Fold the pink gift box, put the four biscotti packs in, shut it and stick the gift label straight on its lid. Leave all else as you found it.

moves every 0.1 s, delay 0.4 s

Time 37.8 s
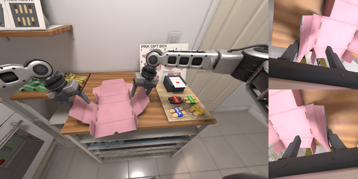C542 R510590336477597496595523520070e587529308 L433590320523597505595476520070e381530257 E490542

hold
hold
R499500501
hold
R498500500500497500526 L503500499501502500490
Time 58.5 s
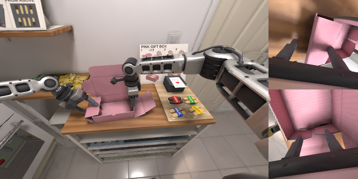C542 R498599335500600500480500598059e566531315 L442603324551586509584448515079e382531260 E490542

hold
L501502501499500499500
L504499502500500498488
L509497503500500498500
L511497503500500499500
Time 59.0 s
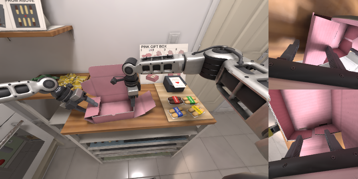C542 R497599335500600500480500598059e565531315 L443603324553584510583446515071e382532260 E490542

L513497504
L512498504500500502500
L512501503499500505500
Re499504501 L511504503498500508500e511487516
L508509502497500514500
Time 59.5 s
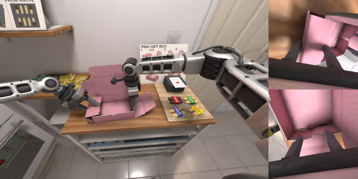C542 R498599335500600500480500598059e566531315 L447601325556582510581443514059e382532260 E490542

L504512502496500520500
L501514501496500522500
L499515501497499521496
L498515501497499518500
L497513501497500516493
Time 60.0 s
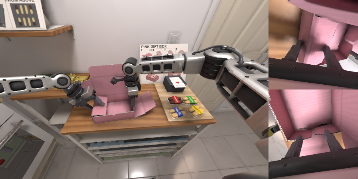C542 R498599335500600500480500598059e566531315 L452603326541591507590459516059e388527268 E490542

L495511500497500513500
L494510500498500510490
L493508500499500506489
L493506500500500502490
L494503500500500500490
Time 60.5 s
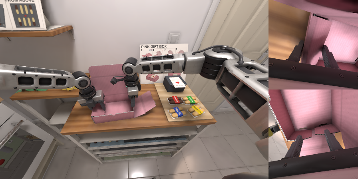C542 R497599335500600500480500598059e566531315 L451610326507600502598493518049e401521280 E490542

L496500500499500500490
L497497500499500500472
L498496500
hold
hold
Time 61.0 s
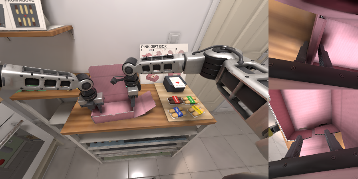C542 R497599335500600500480500598059e566531315 L447612325499600500598500518019e403521282 E490542

hold
L499503502501500499507
L499508501
L499511501
L500512501500500500500e499511501
Le499512501
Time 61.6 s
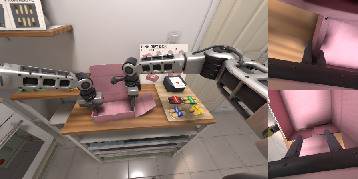C542 R498599335500600500480500598059e566531315 L447611325498600500598502518009e403520282 E490542

L499511500499500500507
hold
L500508500
hold
hold
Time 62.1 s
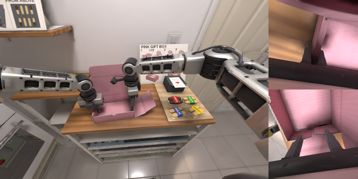C542 R497599335499600500480500598059e565531315 L447613325500600501599500517010e402523282 E490542

L500505500499500500523
L499504500
L500500501
hold
hold
L500500501
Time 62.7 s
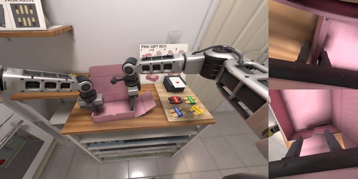C542 R497599335500600500480500598058e566531315 L447615325499600500598501517033e402524282 E490542

L500497501
L500479501
L499461501
L499454501
L497460500e495477490
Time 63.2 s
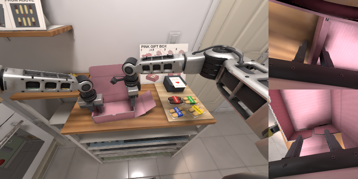C542 R497599335500600500480500598058e566531315 L447614325499600500598501517033e402524281 E490542

L492479499e494486491
L488499499
L490511499
L496514500
L500514501
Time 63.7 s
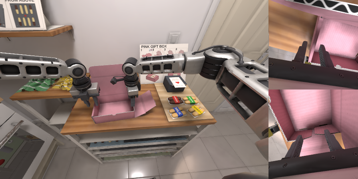C542 R497599335499600500480500598058e566531315 L445595325500600501598500517033e399515277 E490542

L500513502
L499514501
hold
hold
hold
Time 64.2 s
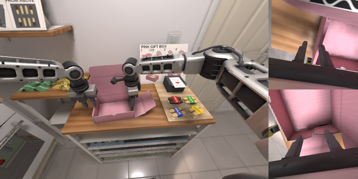C542 R497600335499600500480500598058e565531315 L443598325500600500599500517032e397516276 E490542

hold
R504491497498502499510
R507473495497506499464
R511465496496515502500
R517471496494524504500
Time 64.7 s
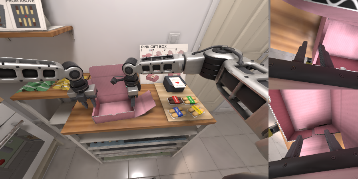C542 R497600335499600500480500598058e565531315 L443598325501600501599499517032e397516276 E490542

R522479497493529505500e530491492
R524486498492530505500
R525493501492530505500
R526500505492531505500
R526506508492531505500
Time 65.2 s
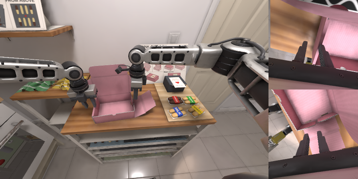C542 R504586332495600494507507600022e573527313 L443598325501600500599499517032e397516276 E490542

R527510510492530506500
R527512511492530506500e528506483
R527512512492530505500
R527511512492530505500
R526513512493530505500
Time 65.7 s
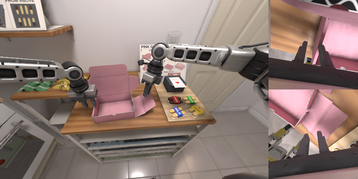C542 R518584333479597487558523578022e591528307 L443598325501600500599499517032e397516276 E490542

R522517511493528505500
R515521509494524504500
R504527505497514502500
R494530502
R492520501
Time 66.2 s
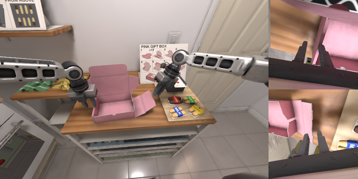C542 R533590339462592490587539531022e605531297 L443598325501600500599499517032e397516276 E490542

R497508501500500500500
hold
hold
hold
hold
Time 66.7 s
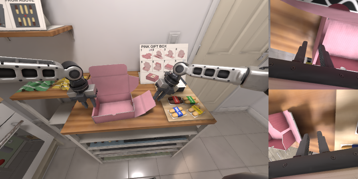C542 R533602340458591494589542514022e607537295 L443598325501600500599499517032e397516276 E490542

R499501502
R498501503
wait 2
R500502502
hold
R492499500499500501500
R475493498499499502500e489497510
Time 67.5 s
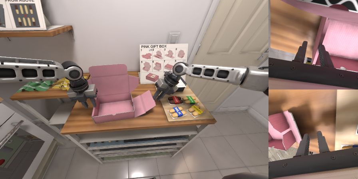C542 R533602340458590494589543514022e607537295 L443598325501600500599499517032e397516276 E490542

R463491496498498506533e486499512
R461494496497499512500e491505507
R463499495497500517540e494511504
R457504493497500517511e491517505
R457500495498500514506e488514507
R460500495498500508500
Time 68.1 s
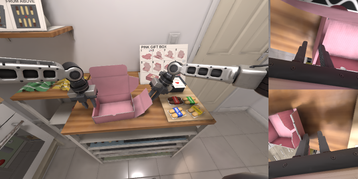C542 R523599339452587492586549514039e603537298 L442599325501600501599499517032e397517276 E490542

R465501495499500502495
R471501497501500497500
R478504498502500491495
R486509499502500484500
R493513500503500479500
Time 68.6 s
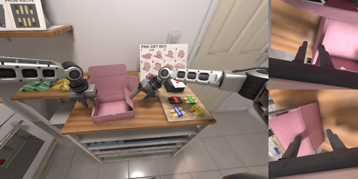C542 R501598335433574488573568512069e597543302 L442598325500600500599500517032e397516276 E490542

R497514501504500476500
R499515502504500476500
R500515502504500478500e463483512
R502515502503500479495
R503513502503500481500
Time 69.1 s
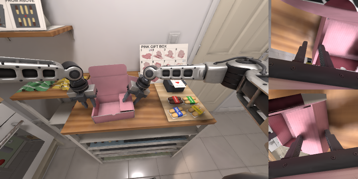C542 R493602334454588492587547514060e584538310 L442598325500600500599500517032e397516276 E490542

R504512502502500484489
R506512503502500488500
R507510503501500492490
R507508502500500496500
R507505502500500498481
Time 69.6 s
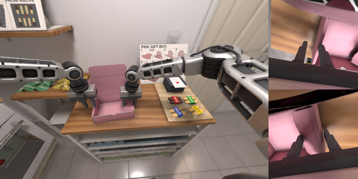C542 R493608334490599498598510516048e565530315 L442598325500600501599500517032e397516276 E490542

R506502502
R506500503500501499490
R505499503500501498490
R504499502500500498491
R502499502500500498492
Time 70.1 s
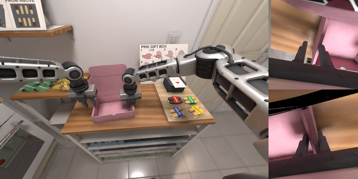C542 R496611334499600500599501517024e561530315 L442598325500600501599499517032e397516276 E490542

R500500502500500499494
R499500502500501500495
hold
hold
R500504502500500500507
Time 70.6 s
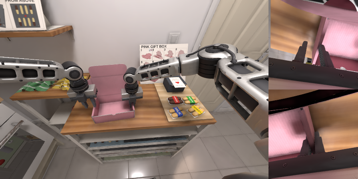C542 R498611335500600500599500517009e562530315 L442598325500600501599499517032e397516276 E490542

R500508502
R500512502
R500516502
R500515501499501500507
R500514501498501500523
hold
R500502501500500500500
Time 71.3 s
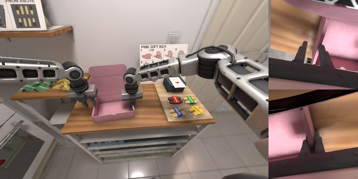C542 R498611335500600500599500517010e562530316 L442599325500600501599499517032e397516276 E490542

R500500500
hold
hold
R499480501e503486500 Le502504503
R500459501e505475499
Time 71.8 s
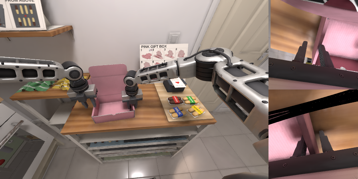C542 R498615335500600499599500516033e561532315 L442598325501600501599499517032e397516276 E490542

R500453502e507474498
R503461502e508479497
R508479502
R512499503
R509511503
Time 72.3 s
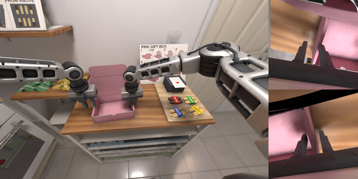C542 R498606335500600500599500516033e563527315 L442599325501600501599499517032e397516276 E490542

R503514502
R500515501
R500514502
R501514502
R501514502
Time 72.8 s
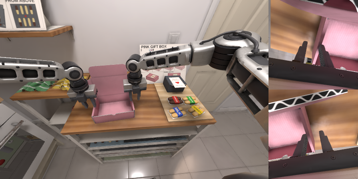C542 R502597335500600500599500516033e568522314 L442599325500600501599499517032e397516276 E490542

hold
hold
hold
R502493502 L497493500
R504474501499499498540 L493474500499503501518
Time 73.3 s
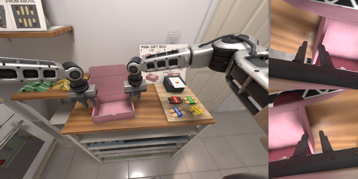C542 R502599336499600500599501516032e568524315 L442599325500600501599499517032e397517277 E490542

R513465499500489499540e514480494 L485458499500510500500e490481484
R526472494501479500533e525483491 L476455496500516500500e486482479
R535487494500472500500 L474461502501521500500e487489481
R539498494500468500500 L477468508502524499500e491493486
R541501494500467500500 L484477510502528498500
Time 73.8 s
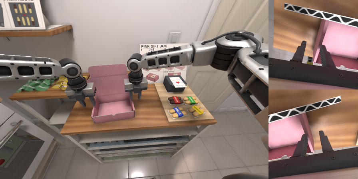C542 R503591335500600499598501519056e571519312 L440591324500600500599500513050e395512271 E490542

R542501493500467499500 L490483510503531498500
R542502493499466499500 L493488511504532497500
R542502494499466499500 L493488512504532496500
R541502493500467500500e533503476 L493488513504533496500
R541501493500467500500 L494488514504533497500
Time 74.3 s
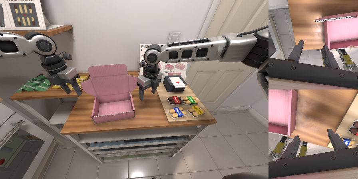C542 R521586332500600500577500563074e587518306 L430574326503600502597498475050e390509265 E490542

R541501493500466500500 L495488514504533497500e503501504
R541502494500466499500 L495488514504532496500e505500507
R541502494500467499500 L494488514504532496500
R537501494500470500500 L494490512504530497500
R523500496500481500500 L497494507503519498500
